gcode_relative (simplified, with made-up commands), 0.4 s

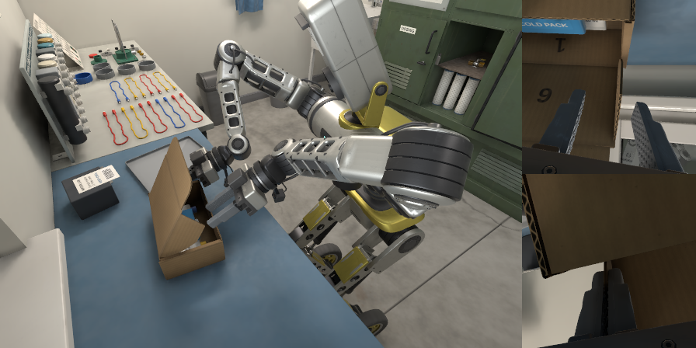R 530 -111 900, 95 2 -31, -1 100 2, 2. L 456 93 956, 84 -4 -54, 13 98 13, 45. Base. Camera 495 536 1428, -25 -72 -64, -94 34 -2

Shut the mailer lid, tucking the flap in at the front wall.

T1 G91 G1 X0.0 Y0.0 Z0.0 A0.0 B0.0 C0.0 S0.4
T2 G91 G1 X-12.0 Y-16.4 Z66.0 A14.0 B12.6 C-20.8 S56.8
